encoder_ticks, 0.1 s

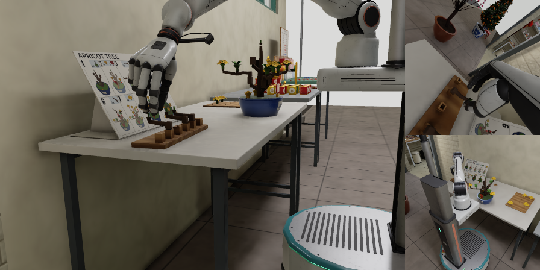R joints -45 59 58 27 42 -90, 576 633 844, 19 1 -98, -8 100 -1, 36, tips 21 38 176, 34 95 178, 9 95 178, -14 57 94, -31 55 85. Torso joints 526. Base. Camera 70 1471 945, 39 -90 -19, -92 -39 -2
1536,2722,2714,2351,2523,1027,36,21,38,176,34,95,178,9,95,178,-14,57,94,-31,55,85,526,0,0,2048

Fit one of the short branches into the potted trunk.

1538,2739,2718,2377,2511,1013,26,21,42,176,34,89,178,9,91,178,-14,57,93,-30,55,84,526,0,0,2048
